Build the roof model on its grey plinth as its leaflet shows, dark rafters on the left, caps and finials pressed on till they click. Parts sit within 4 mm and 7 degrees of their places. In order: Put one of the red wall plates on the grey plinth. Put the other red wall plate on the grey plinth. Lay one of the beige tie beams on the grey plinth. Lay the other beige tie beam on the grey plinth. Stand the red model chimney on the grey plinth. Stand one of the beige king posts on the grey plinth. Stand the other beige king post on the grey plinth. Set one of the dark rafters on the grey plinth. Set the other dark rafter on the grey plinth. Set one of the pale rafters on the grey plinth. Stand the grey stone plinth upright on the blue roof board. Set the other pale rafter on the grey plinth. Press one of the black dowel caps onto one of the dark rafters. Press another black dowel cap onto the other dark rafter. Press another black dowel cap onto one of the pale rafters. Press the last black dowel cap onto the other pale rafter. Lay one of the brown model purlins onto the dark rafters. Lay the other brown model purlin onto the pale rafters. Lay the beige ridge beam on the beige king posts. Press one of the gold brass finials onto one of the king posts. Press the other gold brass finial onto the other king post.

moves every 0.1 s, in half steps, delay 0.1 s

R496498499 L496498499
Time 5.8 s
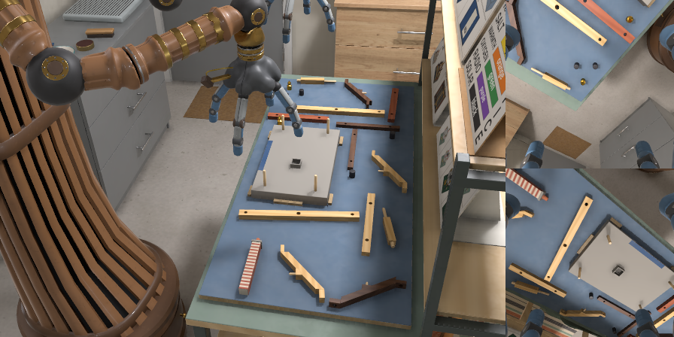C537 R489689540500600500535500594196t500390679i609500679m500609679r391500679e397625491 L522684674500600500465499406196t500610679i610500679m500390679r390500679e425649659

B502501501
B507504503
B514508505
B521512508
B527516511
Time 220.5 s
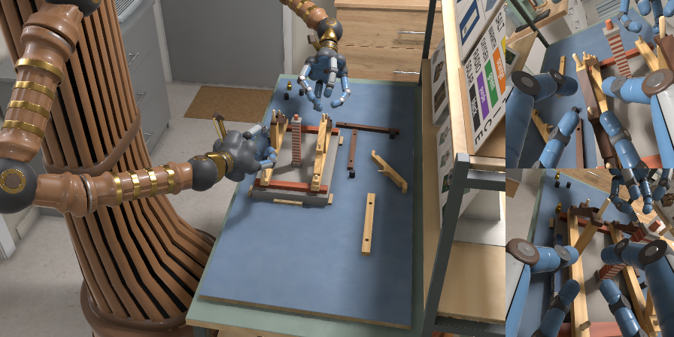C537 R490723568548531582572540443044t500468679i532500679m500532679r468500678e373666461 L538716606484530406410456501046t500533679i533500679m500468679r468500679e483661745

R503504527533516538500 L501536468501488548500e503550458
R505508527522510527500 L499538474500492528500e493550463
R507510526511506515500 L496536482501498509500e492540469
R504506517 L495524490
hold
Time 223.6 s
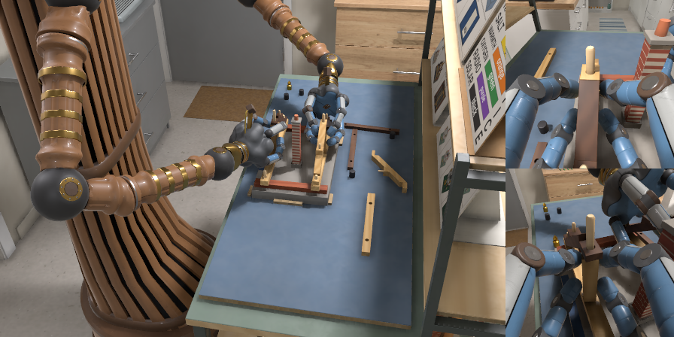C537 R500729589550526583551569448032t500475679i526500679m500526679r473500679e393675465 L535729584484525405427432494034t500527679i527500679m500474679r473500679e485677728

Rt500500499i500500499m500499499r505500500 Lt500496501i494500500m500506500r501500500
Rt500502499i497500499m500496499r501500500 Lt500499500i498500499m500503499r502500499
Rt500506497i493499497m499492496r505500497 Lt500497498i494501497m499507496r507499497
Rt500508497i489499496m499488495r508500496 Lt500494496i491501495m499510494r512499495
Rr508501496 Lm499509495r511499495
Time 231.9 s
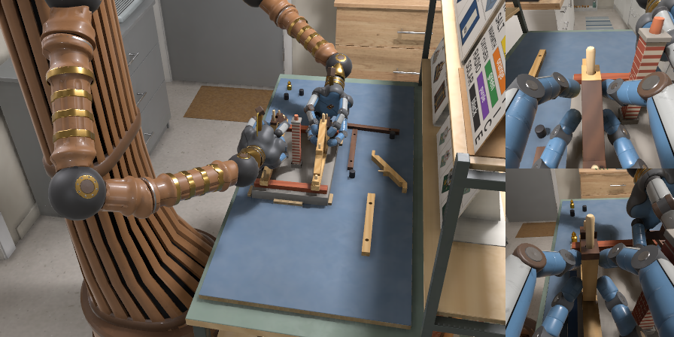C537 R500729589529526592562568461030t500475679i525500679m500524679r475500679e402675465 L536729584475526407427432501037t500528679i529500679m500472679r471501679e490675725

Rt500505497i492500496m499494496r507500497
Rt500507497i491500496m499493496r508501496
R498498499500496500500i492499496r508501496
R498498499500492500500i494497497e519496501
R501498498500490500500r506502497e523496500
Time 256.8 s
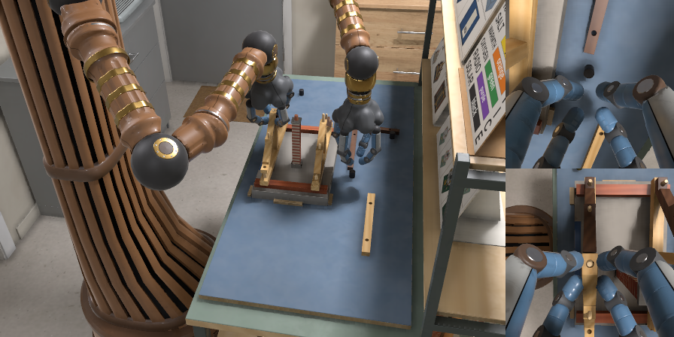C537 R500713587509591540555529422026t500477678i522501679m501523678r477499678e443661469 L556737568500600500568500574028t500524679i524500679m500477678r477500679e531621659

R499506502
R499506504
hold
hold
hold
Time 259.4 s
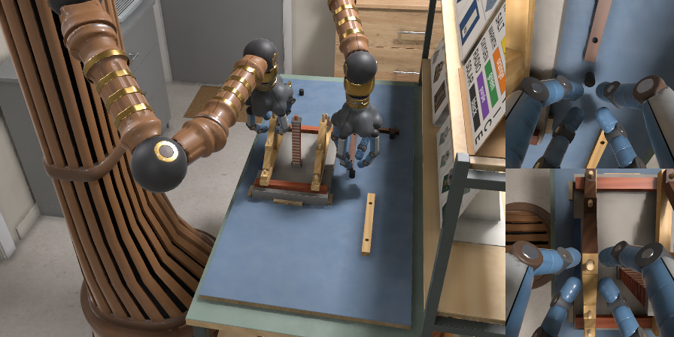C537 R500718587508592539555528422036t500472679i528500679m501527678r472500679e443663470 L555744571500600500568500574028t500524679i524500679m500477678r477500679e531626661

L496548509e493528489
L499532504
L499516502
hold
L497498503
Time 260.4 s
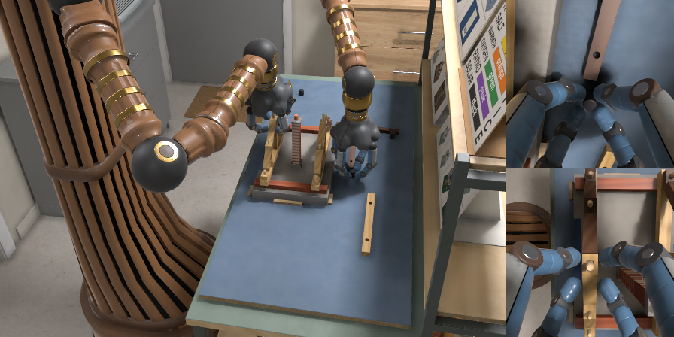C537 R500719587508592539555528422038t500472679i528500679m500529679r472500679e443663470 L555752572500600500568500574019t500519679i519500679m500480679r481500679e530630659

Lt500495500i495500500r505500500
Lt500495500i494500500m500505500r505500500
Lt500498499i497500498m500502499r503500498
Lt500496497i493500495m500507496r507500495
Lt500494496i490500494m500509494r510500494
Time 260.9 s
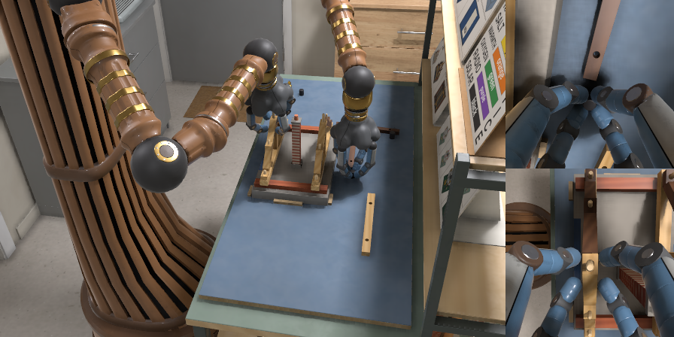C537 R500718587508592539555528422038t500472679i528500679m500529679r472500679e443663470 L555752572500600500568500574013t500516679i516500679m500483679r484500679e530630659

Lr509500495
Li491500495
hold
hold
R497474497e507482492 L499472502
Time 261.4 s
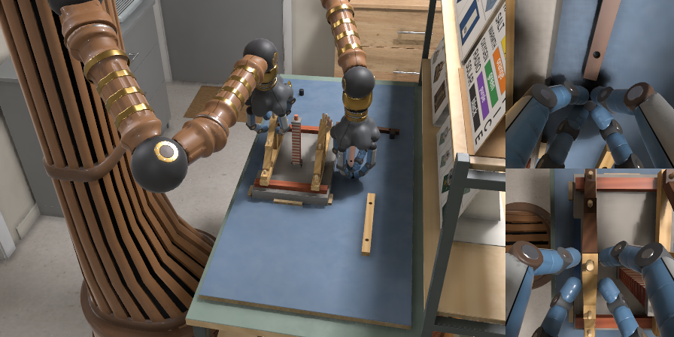C537 R500718587508592539555528422038t500472679i528500679m500529679r472500679e443663470 L555752572500600500568500574012t500515679i515500679m500484678r484500678e530630659

R497446486 L499444504
R496430458496492499500 L496412509500502500500
R497430428493484495500 L491394518500506500500e512434530
R499452401486472493500 L492378527500510500500e511422538
R500480385480462490500 L487378536501512503500e507424545
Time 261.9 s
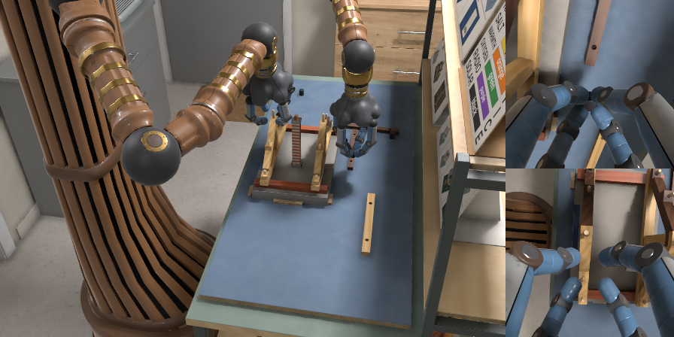C537 R500703572508593535565522427038t500472679i528500679m500529679r472500679e439649460 L554728575501600500571500571012t500515679i515500679m500484678r484500678e533614668

R503498377478454490500r499500500 L485388552501512503500e503430561
R504504375476448491500 L481404574501512503500e497438578
R504506375475446493500 L474436597501514503500e489454596
R506504376474446495500 L470470615499514502500e484466601
R505506378475448497500 L468510620499514502500e479490601
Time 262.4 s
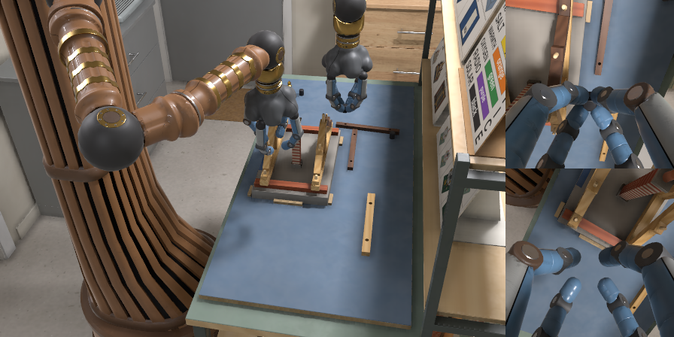C537 R501704537504598517593503464038t500472679i528500679m500529679r471500679e428630448 L549707596501600500579500562012t500515679i515500679m500484678r484500678e531597692

R503506377477450500500 L469542612501512503500e480512588
R504506382478454500500 L474570586501510503500e486536555
R502506392482462502500 L482584559502510501500
R501506417489474502500 L489572534
R501502445491486501500 L494546515500502500500
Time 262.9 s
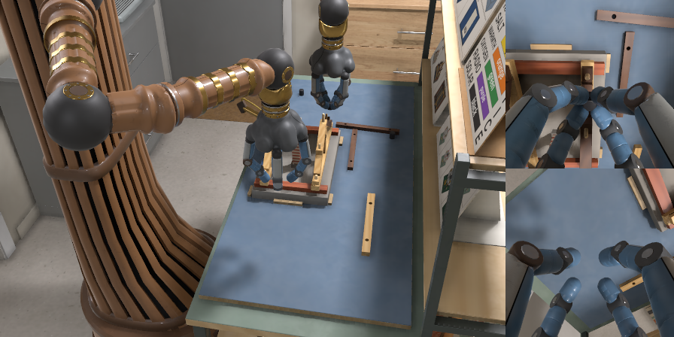C537 R502706507500600502600500502038t500472679i528500679m500529679r471500679e419618444 L543724616500600500584500554012t500515679i515500679m500484678r484500678e527605707

R498502476 L495524507
R498498495498498499500 L498506506
hold
hold
R499498504 Lm499507497r508501496
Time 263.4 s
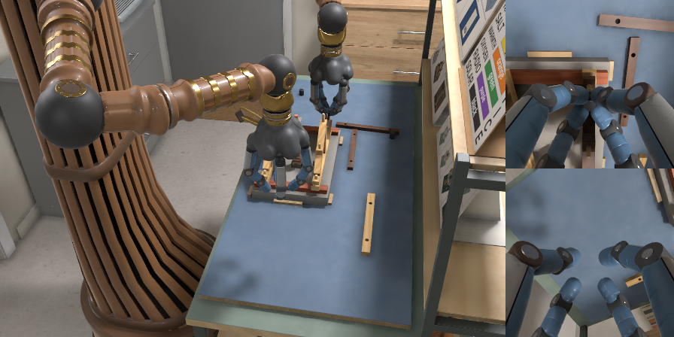C537 R502707503500600500600500505038t500472679i528500679m500529679r471500679e418617443 L543728617500600500584500554012t500515679i515500679m500484678r484500678e527607708

hold
L497504501
L497512503
L499514504e503506493
Re508492501 L499510504
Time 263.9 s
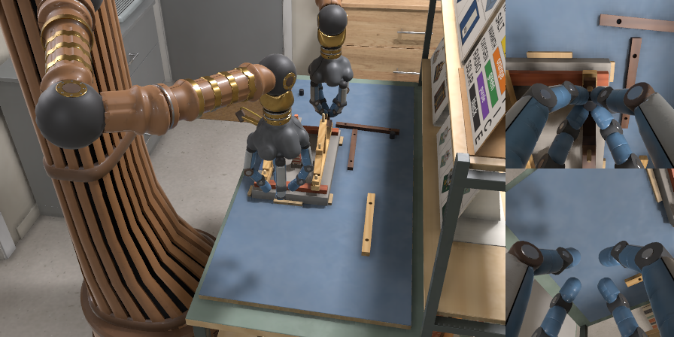C537 R502707503500600500600500505038t500472679i528500679m500529679r471500679e418617443 L543730617500600500584500554012t500515679i515500679m500484679r484500679e527608707

L499506502500502500500
L497506501
L497506501
L499504502
L499504502i492500496m500508496
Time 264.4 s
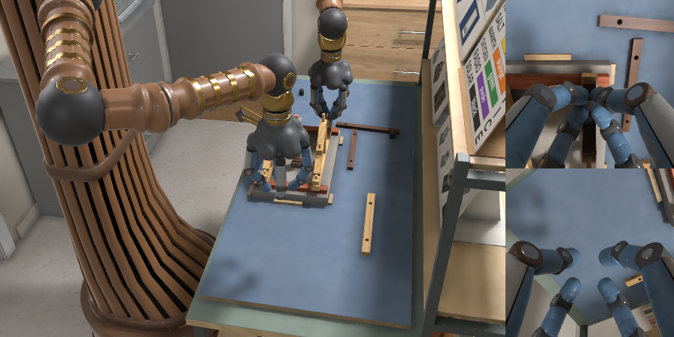C537 R502707503500600500600500505038t500472679i528500679m500529679r471500679e418616443 L543732617500600500585500553012t500515679i515500679m500484679r484500679e527609706

L497504503
L497504503
hold
hold
L499498502
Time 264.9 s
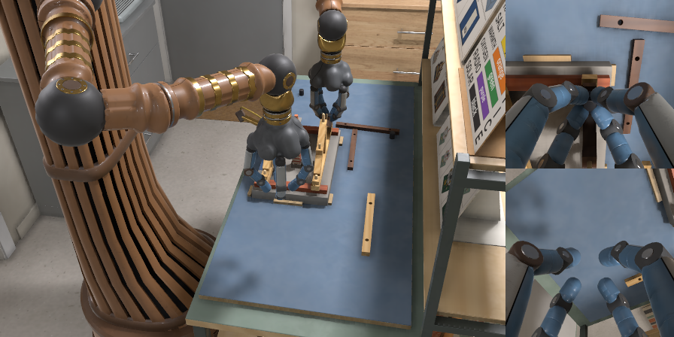C537 R502707503500600500600500505038t500472679i528500679m500529679r471500679e418616443 L543733617500600500585500553012t500515679i515500679m500484679r484500679e527610706

hold
Lt500497498i496500498m500504498r504500498
Lt500499500i499500500m500501500r501500500
Lt500501500i501500500m500499500r499500500
Lt500502500i502500500m500498500r498500500
Lt500502499i502500499m500498499r498500499
hold
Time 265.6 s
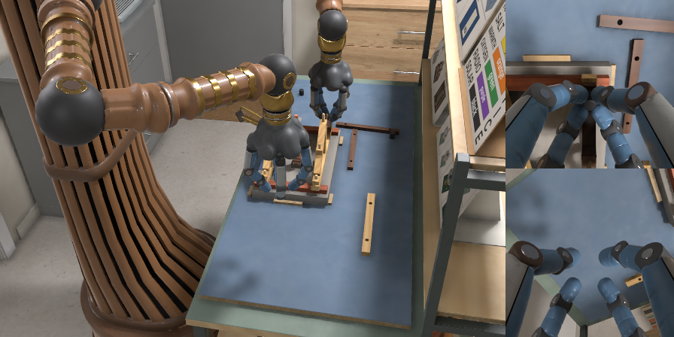C537 R502707503500600500600500505038t500472679i528500679m500529679r471500679e418616443 L543733617500600500585500553015t500517679i517500679m500482679r482500679e527610706

Lt500501500i502500500
Lt500501500
L497494501
L497486501
L499482504
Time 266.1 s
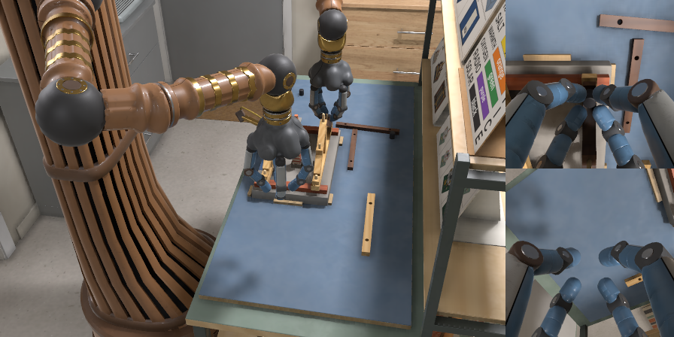C537 R502707503500600500600500505038t500472679i528500679m500529679r471500679e418616443 L543732617500600500585500553018t500519678i519500679m500481678r481500678e527609706

L499484504m500499501r499500501
L497488501
hold
hold
Lt500498501i497500500m500503500r503500500
Lt500496501i495500500m500506500r506500500
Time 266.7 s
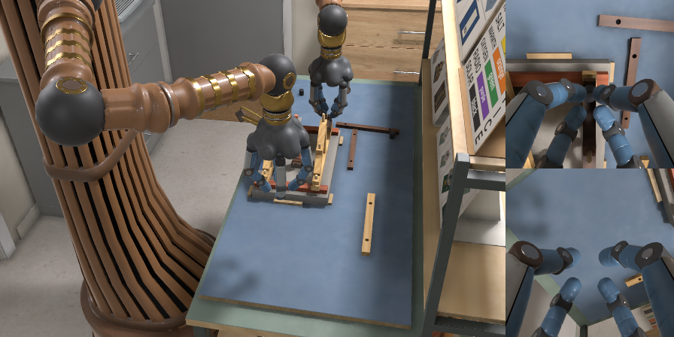C537 R502707503500600500600500505038t500472679i528500679m500529679r471500679e418616443 L543729617500600500585500553019t500519679i519500679m500481679r481500679e527608707

Lt500495500i495500500
Lt500494500i494500500m500506500r506500500
Lt500494499i494500499m500506499r506500499
Lt500495500i494500500m500506500r506500500
Lt500494499i494500499m500507499r507500499
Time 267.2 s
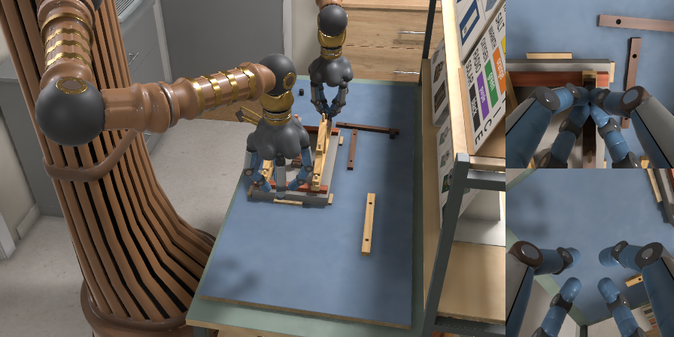C537 R502707503500600500600500505038t500472679i528500679m500529679r471500679e418616443 L543729617500600500585500553005t500512680i512500680m500488680r487500680e527608707

Lt500494499i493500499
Lt500494497i492500496m500508496r509500496
L499504502t500493496i491500495m500510495r510500495
L499510502i491500495
L497512503t500493497r510500495
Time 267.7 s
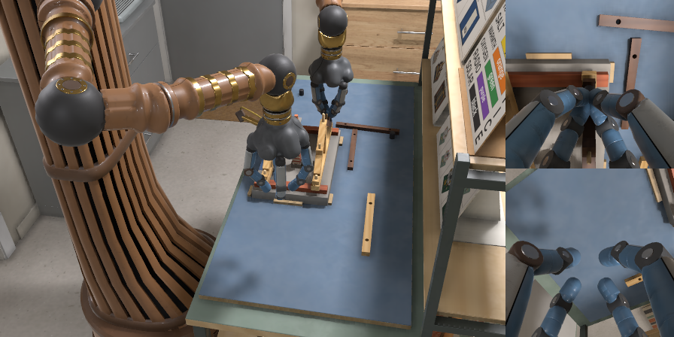C537 R502707503500600500600500505038t500472679i528500679m500529679r471500679e418616443 L543730617500600500585500553002t500510680i511500680m500489681r489500681e527609707

L497512503t500489495i485500493m500515492r515500492
L499518504t500480488i472500482m500528481r529500481
L499520504t500472481i461500471m500539470r540500470
Lt500472480i461500469m500540469r540500468
Li461500470m500539470r540500469
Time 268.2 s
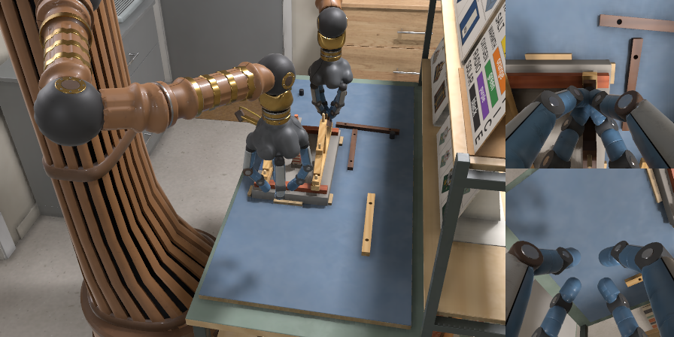C537 R502707503500600500600500505038t500472679i528500679m500529679r471500679e419616444 L543731617500600500585500553000t500509680i510500680m500490680r490500681e527609707

Lt500473481
hold
hold
L498486506t500475482i463500472m500537472r538500471
L493456514t500476483i464500473m500536473r536500472e496468516
L475452548500496500500t500485488i475501481m500525481r526500481e483456545
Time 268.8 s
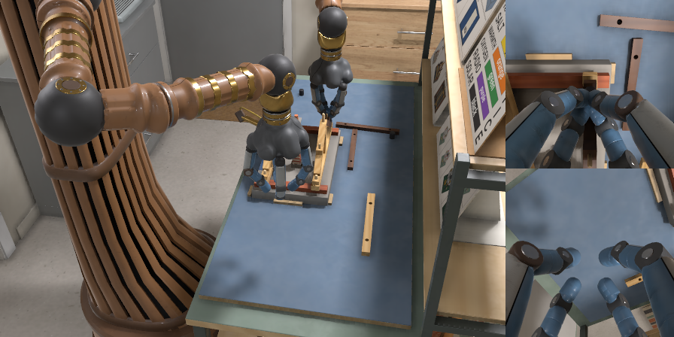C537 R502707503500600500600500505038t500472679i528500679m500529679r471500679e419616444 L543729618500600500585500553000t500508679i510499680m500490680r490500680e526606708

L457470586500492500500t500503497i497501493m500503493r504500493e467464575
L447498608500490500500t500514500i512500498m500488498r488500498e459484592
L446518616500486500500t500514500i513500500m500486500r487500499e452496593
L448528615500484500500
L447534613499484502500
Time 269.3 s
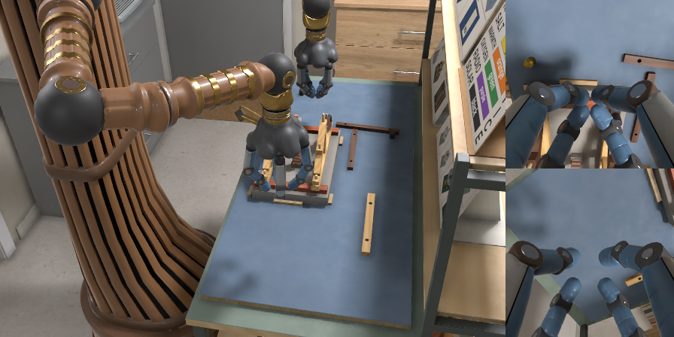C537 R502706503500600500600500505038t500472679i528500679m500529679r471500679e418615444 L531726642500600500579500561022t500522678i520500678m500480678r481500678e514601732

L448528611500484500500r497500501
L448528611502484501500e434498580
L448526604502486501500e436496568
L453524596502490501500e436498563
L464518572500492500500e452496542
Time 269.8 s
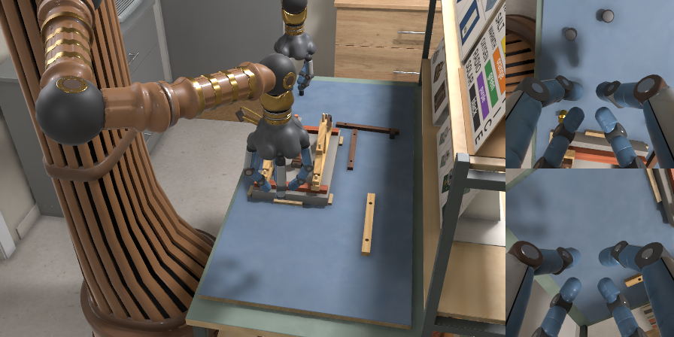C537 R502707503500600500600500505038t500472679i528500679m500529679r471500679e418616443 L517734671500600500570500571028t500524678i523500679m500476679r476500679e495601754

L476512547e469498527
L488506521
hold
hold
hold
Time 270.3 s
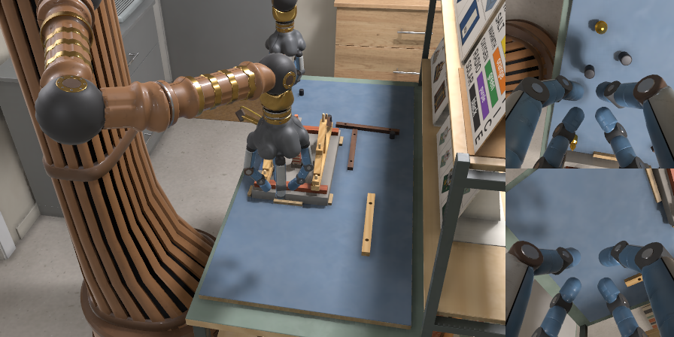C537 R502707503500600500600500505038t500472679i528500679m500529679r471500679e419616444 L513737680500600500568500573028t500524678i523500679m500476679r476500679e490601758

hold
hold
hold
hold
hold
L496518509
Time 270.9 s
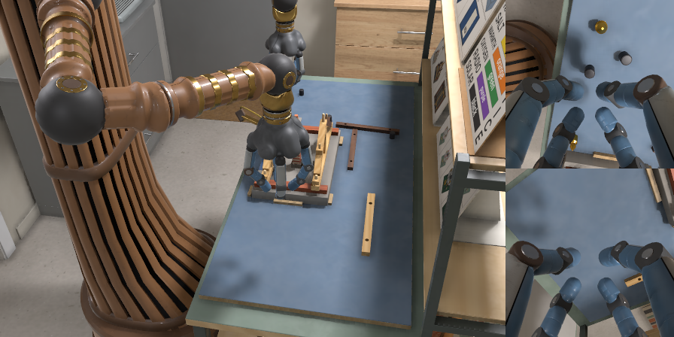C537 R502707503500600500600500505038t500472679i528500679m500529679r471500679e419616444 L513736680500600500568500573028t500524678i523500679m500476679r476500679e490601758

Re504504501 L497538518e482548513
L497554518500498500500e474574518
L497558514e484566509
L497548507e496548499
L499532502
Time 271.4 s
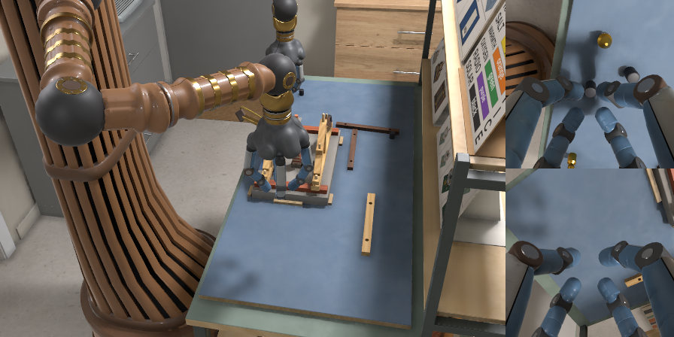C537 R502706504500600500600500505038t500472679i528500679m500529679r471500679e418616444 L513749684500600500568500574028t500524678i523500679m500476679r476500679e486615761

L498516499
L498504499
hold
Lt500498500i497500500m500502500r503500500
Lt500496500i495500500m500505500r505500500
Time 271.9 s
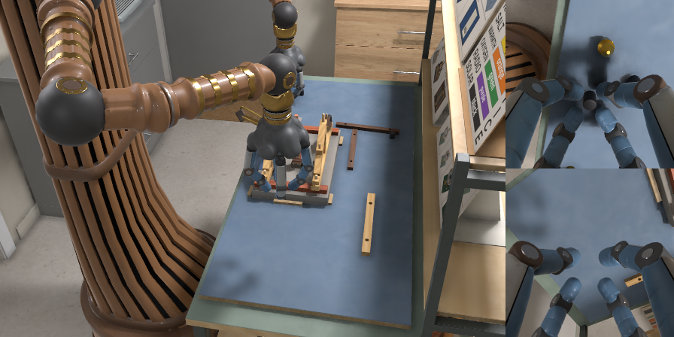C537 R502707503500600500600500505038t500472679i528500679m500529679r471500679e418616444 L513752684500600500568500574028t500524678i523500679m500477679r477500679e486617761

Li495500500
Lt500496500i495500500m500505500r505500500
Lt500496500i495500500m500505500r505500500
Lt500496500i495500500m500505500r505500500
Lt500496501i494500500m500505500r506500500
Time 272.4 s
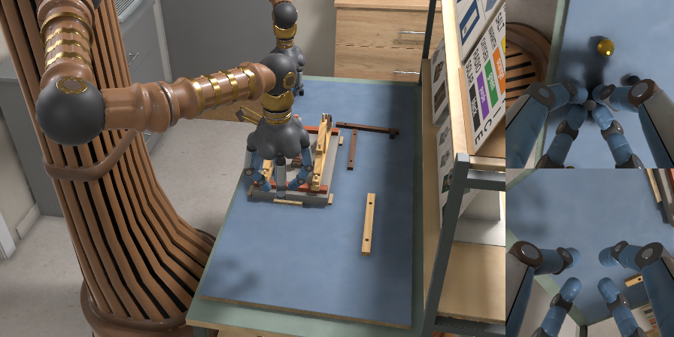C537 R502707503500600500600500505038t500472679i528500679m500529679r471500679e419616444 L513752684500600500568500574015t500517679i517500680m500483679r483500679e486617761

Lt500496500i499500499m500501499r501500499
Lt500499499i495500497m500504498r505500497
Lt500496496i490500494m500509495r509500494
Lt500495496i488500494m500511494r511500494
Lm500510495
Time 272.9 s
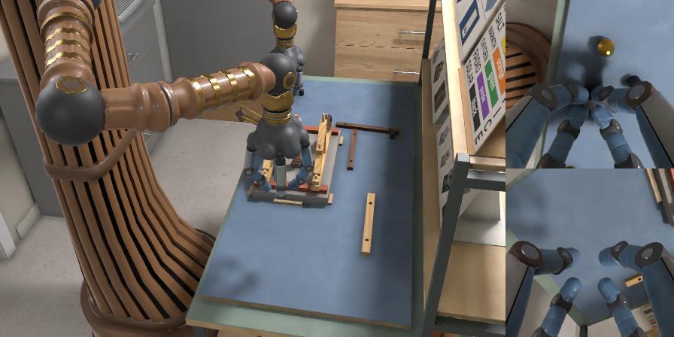C537 R502707503500600500600500505038t500472679i528500679m500529679r471500679e419616444 L513752684500600500568500574012t500516678i515500679m500485679r484500679e486617761

Li490499494m500509495
hold
hold
L498476499
L496452492
